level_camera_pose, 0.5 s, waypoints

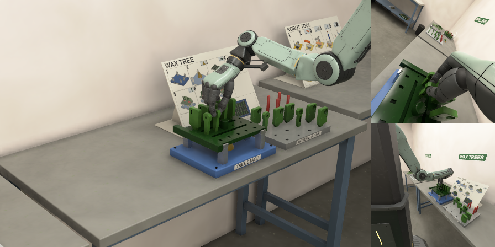R 115 715 1851, -11 99 -9, -80 -14 -58, 0, tips 19 45 148, 22 66 150, 8 54 76, -14 52 67. Base. Camera 863, 1 38 93, 100 -2 0
R529679713489599491420486442000t500500500i500500500m500500500r500500500 B500500500

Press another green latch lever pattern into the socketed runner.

R529682713t504526489i505472487r500499501
